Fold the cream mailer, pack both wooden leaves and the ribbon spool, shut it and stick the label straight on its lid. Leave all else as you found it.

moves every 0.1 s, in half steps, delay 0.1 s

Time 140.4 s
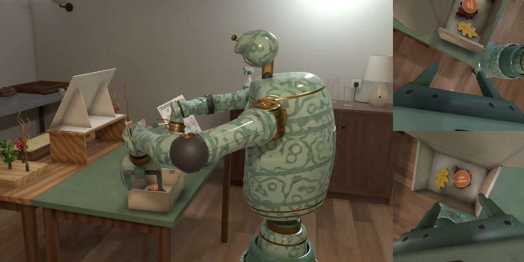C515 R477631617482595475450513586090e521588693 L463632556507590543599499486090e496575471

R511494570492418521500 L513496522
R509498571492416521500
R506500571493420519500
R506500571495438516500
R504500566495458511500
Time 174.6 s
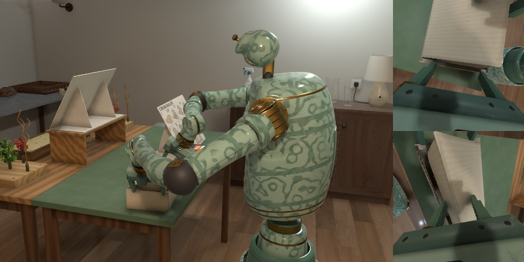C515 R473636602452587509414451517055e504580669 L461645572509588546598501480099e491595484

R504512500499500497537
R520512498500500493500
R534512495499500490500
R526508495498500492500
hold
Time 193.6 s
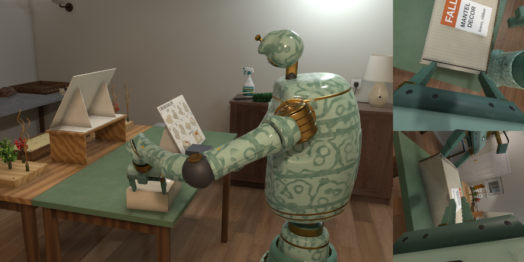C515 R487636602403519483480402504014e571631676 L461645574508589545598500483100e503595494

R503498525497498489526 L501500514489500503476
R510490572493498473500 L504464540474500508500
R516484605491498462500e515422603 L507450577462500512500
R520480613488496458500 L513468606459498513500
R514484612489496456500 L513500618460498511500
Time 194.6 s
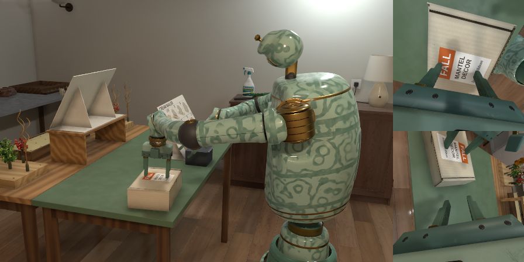C515 R488630649433569471426434514040e579591710 L464644607497600500598503482075e499583542

R481488585492496467500 L500498500500500500500
R493492538493498484500 L500488500
L501478498
L501476498
L500484500500500500460
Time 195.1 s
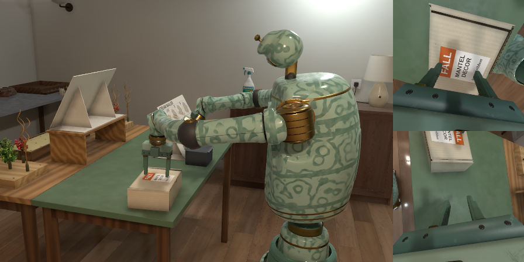C515 R485628663448579467415450516040e578583712 L464641607496600501598504482076e499581542

L500494500500500500460
L501498498500500500462
L501500498
hold
hold
L500502500
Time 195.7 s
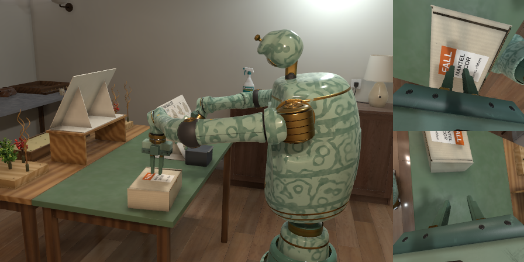C515 R484628663448579467415450516040e578583712 L464641607496600500598504482020e498581542

L500510500
L503518499
L503522499
L502518501
hold
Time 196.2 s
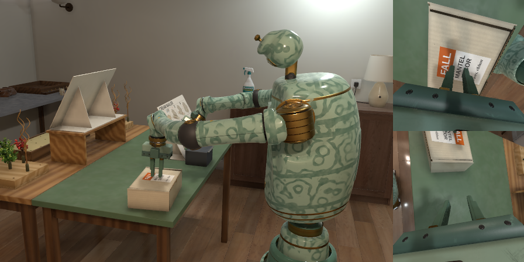C515 R485628663448579467415450516040e578583712 L464644607497600500598503482020e499583542

L500494500
L500480500
L501476498
hold
hold
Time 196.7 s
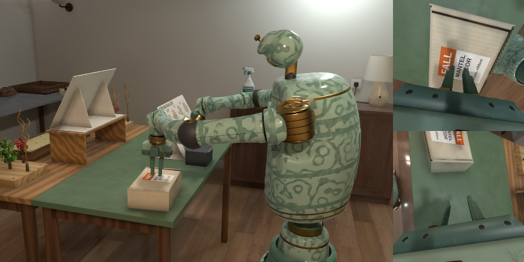C515 R484628663448579467415450516040e578583712 L464642607496600500598504482020e499582542

hold
L495476455514500497540
L491454408526500492500
L490458382530500493500e485498336
L494472379531500491500
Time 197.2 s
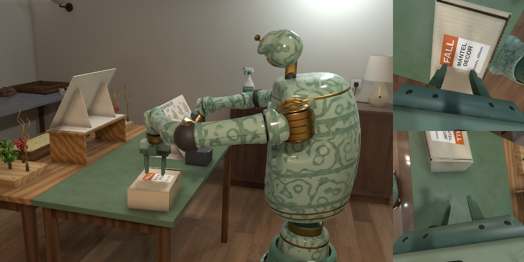C515 R484628663448578467415450516040e578583712 L463637597499599510598503483060e495582526

L495478380530502490500
L494478379530502490500
L495480378530500490500
L495482385529500492500
L496488430516502496500
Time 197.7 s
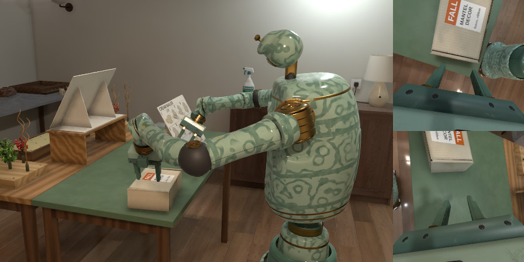C515 R484628663448579467415450516040e578583712 L461630561506591540599501483060e506585481

L498494476
L501498498501500498500
hold
L501500498
hold
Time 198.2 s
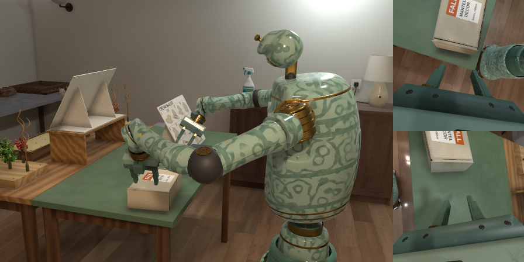C515 R485628663448579467415450516040e578583712 L461628555508589545598500482060e507585479

hold
hold
hold
hold
hold
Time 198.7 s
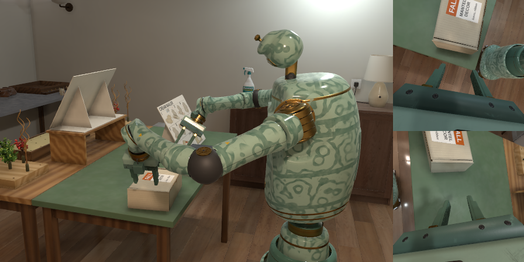C515 R484628663448579467415450516040e578583712 L461629555508589545598500482060e507585479

hold
hold
hold
hold
hold
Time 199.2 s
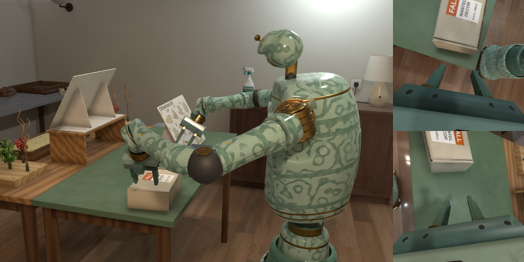C515 R484628663448579467415450516040e578583712 L461629555508589545598500482060e507585479

done
